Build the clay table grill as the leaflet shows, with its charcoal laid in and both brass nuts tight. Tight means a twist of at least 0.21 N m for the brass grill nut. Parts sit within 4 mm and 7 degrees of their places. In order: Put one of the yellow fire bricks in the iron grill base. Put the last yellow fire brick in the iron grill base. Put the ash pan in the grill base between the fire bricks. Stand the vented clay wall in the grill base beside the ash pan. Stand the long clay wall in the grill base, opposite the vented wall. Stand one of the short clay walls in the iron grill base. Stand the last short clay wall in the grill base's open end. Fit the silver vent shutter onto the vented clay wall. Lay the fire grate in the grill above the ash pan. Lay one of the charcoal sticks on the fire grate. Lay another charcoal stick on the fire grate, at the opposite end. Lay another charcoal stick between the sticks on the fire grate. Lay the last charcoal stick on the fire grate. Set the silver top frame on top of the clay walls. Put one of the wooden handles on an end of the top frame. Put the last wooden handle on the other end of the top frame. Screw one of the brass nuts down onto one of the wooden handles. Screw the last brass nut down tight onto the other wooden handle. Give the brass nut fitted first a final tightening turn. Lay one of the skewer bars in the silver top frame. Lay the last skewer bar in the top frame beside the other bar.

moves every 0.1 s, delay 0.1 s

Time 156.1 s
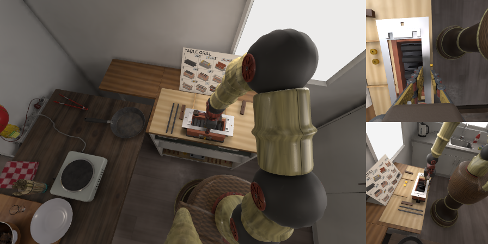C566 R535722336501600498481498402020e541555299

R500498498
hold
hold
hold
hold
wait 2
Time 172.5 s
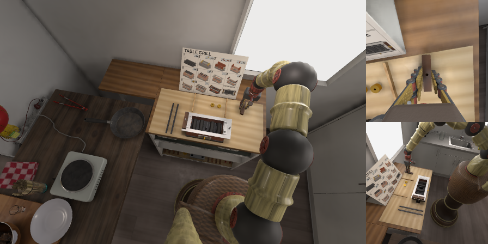C566 R604752391500600500595500469023e584602326

R500492499
R500483498
R498469495
R494457489499499500500
R487449481
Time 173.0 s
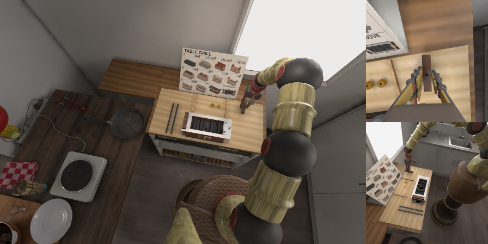C566 R603741389500600500595500469023e582592322

R481449472499498500500
R474455463500497500500
R470463457499497501500
R467472452499497501500
R466479450498496501500
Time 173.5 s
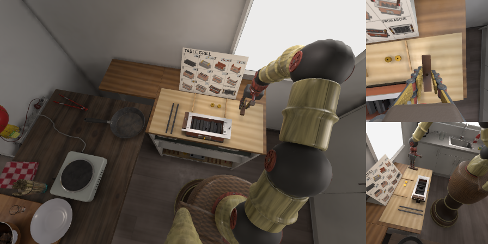C566 R590720371500600501597500474023e573567309

R465486449499496501500
R466491451499496501500
R470497455499497501500
R475500463499498500500
R482503473499498500500
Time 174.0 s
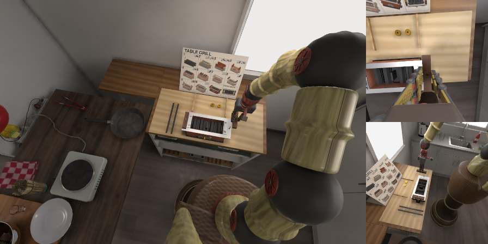C566 R574717348500600501598500480023e565556299

R488504482
R495505491
R499504496
R500502498
R500500498
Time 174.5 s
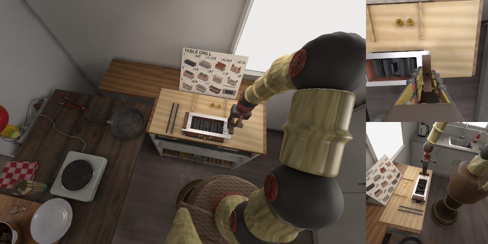C566 R570720344500600500598500481023e563556298

hold
hold
hold
hold
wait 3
R501499498
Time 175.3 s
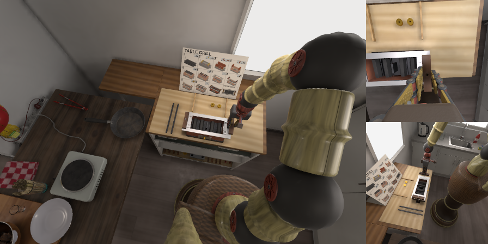C566 R570720343500600500598500481023e563556298

R501500498501500500500
R501501498
R501502499
R500503499
R500504499
R500504498
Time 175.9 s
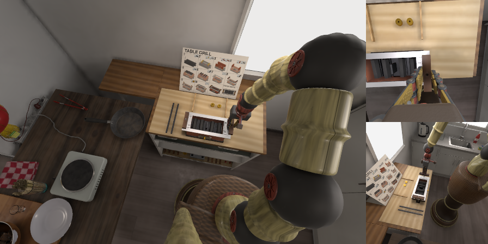C566 R570722343500600500598500481023e563558300

R501504498
hold
hold
hold
hold
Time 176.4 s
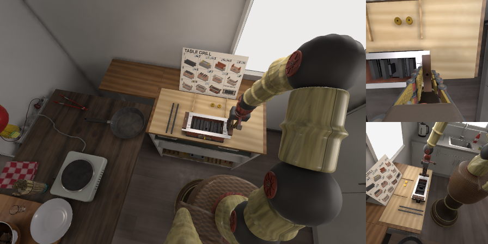C566 R571723343500600501598500481023e564559300

R500504499
R500509499
R501513498
R501511499501500500500
R501509498
R500505498501500500510
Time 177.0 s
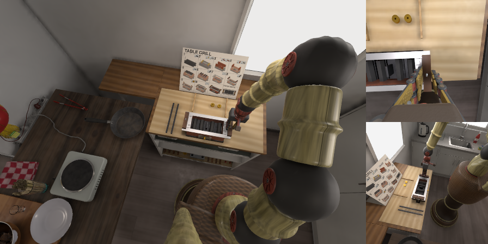C566 R571729343500600501598500481023e564563304

R500501498500500500509
hold
hold
hold
hold
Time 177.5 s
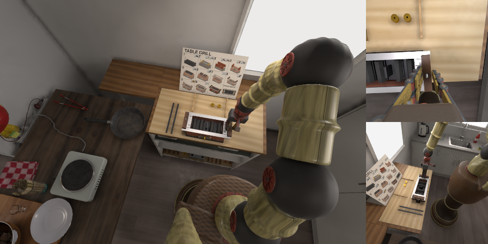C566 R570730344500600501598500481031e564563305

R501499498
R501493498
R500485499500499500509
R499473504500496500500
R499466508500493500500
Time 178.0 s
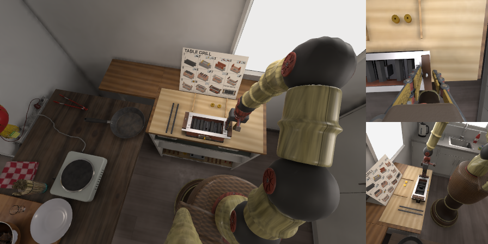C566 R570725344500600501599500483032e563560301

R498468516500488500500
R497477523500482501500
R496491533500475501500
R496502540500470500500
R495513543500468500500
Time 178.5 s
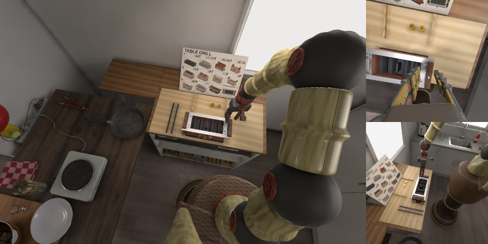C566 R568716359499600500598501520041e562558303

R494519544500467500500
R494525541500468500500
R494527539501469500500
R495530538502470500500
R495531536502471500500
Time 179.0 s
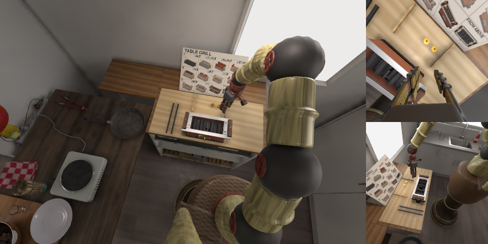C566 R565728378499600499575502566041e560576318

R496530531502475500500
R497525525502480500500
R498520517502486500500
R499514510501491500500
R500509504501496500500
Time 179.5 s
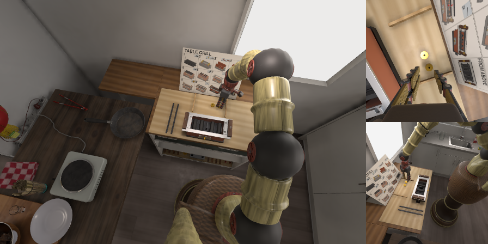C566 R563742392499600499546502589041e559591326

R501505501
hold
R501500499501500500500
hold
R500499498
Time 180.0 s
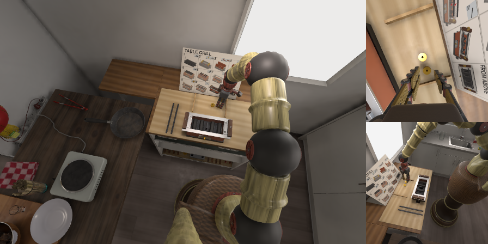C566 R563745393499600500544501590041e559593327

hold
hold
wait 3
R501501499500496500500
R500505499500493500500
R500512499500493500500
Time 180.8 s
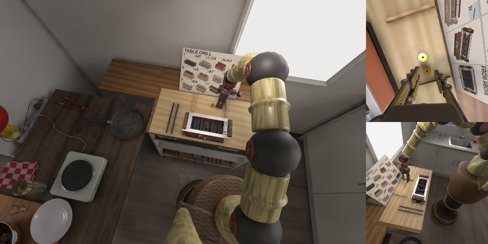C566 R563747393499600499538501592041e559594328

R500516499500494500500
R501515498
R501509499501499500460
R501504498
hold
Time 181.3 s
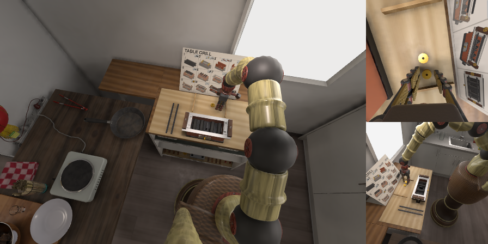C566 R563753393499600500534501594041e560600329

R500498498
hold
hold
hold
hold
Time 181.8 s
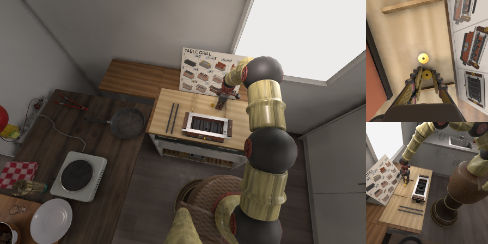C566 R563753393499600500534501594026e560600330

hold
hold
R501497499
R501490498500499500500
R501481497500498500500
R501468491500493500500
